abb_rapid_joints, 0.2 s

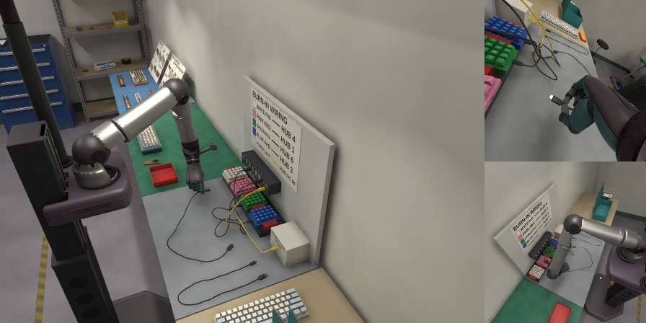R joints -19 72 23 87 124 -70 6, 449 146 879, 13 -9 -99, -32 -95 4, 0, tips 18 38 107, 19 52 109, 6 46 62, -10 43 56, -22 42 51. Torso joints 856. Base. Camera 150 -1076 1838, 31 78 -54, 92 -38 -2
MoveAbsJ [-19.1,72.1,22.6,86.9,124.2,-70.1,6.1], vmax, fine, tool0;
g_MoveTo 0.0;
Set_thumb [17.5,38.0,106.6];
Set_index [19.0,51.6,108.7];
Set_middle [6.5,45.5,62.1];
Set_ring [-10.0,42.7,55.5];
Set_little [-21.9,41.8,50.6];
Set_torso [856.3];
Set_base [0.0,0.0,0.0];

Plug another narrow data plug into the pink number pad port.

MoveAbsJ [-19.6,78.7,22.2,77.3,125.3,-71.9,4.4], vmax, fine, tool0;
Set_thumb [20.6,57.4,93.6];
Set_index [24.1,33.5,94.4];
Set_middle [6.4,44.8,62.7];
Set_ring [-10.0,42.5,55.0];
Set_little [-21.3,41.3,50.9];
Set_base [0.1,0.0,0.0];
